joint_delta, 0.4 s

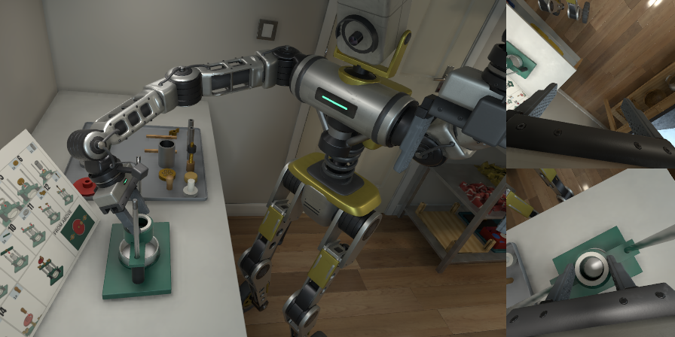R joints 80 19 -90 39 -69 92 -116, 541 -152 145, -32 33 -89, 71 70 0, 55. L joints -22 140 40 72 133 -108 16, 415 342 535, 0 0 -100, 0 100 0, 110. Torso joints 453. Base. Camera 813 385 739, -62 -53 -57, -72 67 17

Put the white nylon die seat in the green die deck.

R500500500500500500500510 B500500500
